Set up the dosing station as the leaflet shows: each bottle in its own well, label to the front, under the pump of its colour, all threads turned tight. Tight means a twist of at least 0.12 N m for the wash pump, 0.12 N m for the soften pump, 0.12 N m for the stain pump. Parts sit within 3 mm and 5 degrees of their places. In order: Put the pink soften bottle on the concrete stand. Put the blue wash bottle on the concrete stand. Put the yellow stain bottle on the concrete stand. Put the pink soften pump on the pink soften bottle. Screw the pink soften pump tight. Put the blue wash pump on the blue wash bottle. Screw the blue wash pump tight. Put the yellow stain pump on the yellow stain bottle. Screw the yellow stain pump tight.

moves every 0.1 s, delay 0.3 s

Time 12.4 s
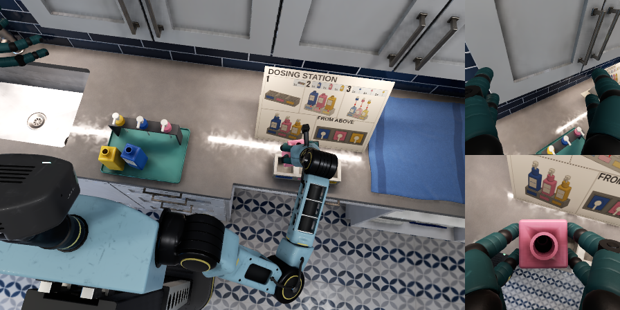C571 R557745339495587548600501509048t519469630i519533631m481533631r481469631e532721245 L387647374560524576578499438112t519566631i519434631m481434631r481566631e316699317

hold
R501502498
hold
hold
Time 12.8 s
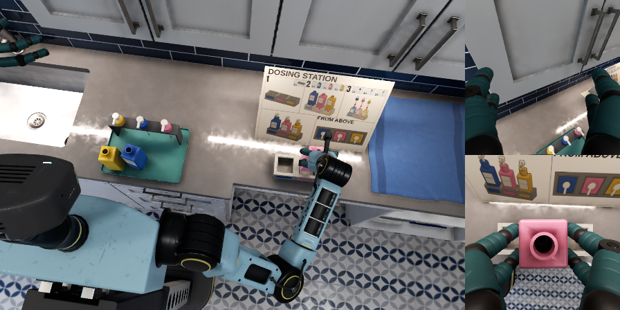C571 R571753337504588548599501490048t519469630i519533631m481533631r481469631e532721245 L387647374560524576579499438112t519566631i519434631m481434631r481566631e316699317

R499502499
R498505499
R498511499
R499516499
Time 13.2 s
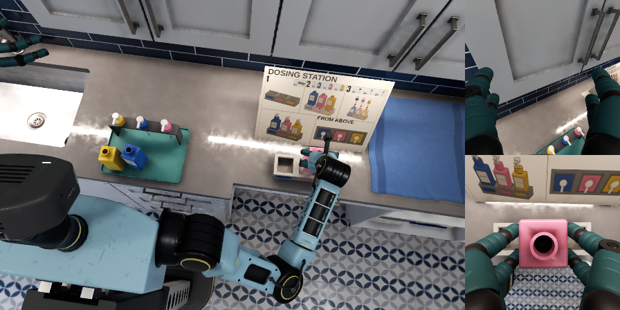C571 R572754336506588548599500488048t519469630i519533631m481533631r481469631e532722245 L387647374560524576579499438112t519566631i519434631m481434631r481566631e316699317

R499520499e493507501
R499521499
R499521499
R499520499
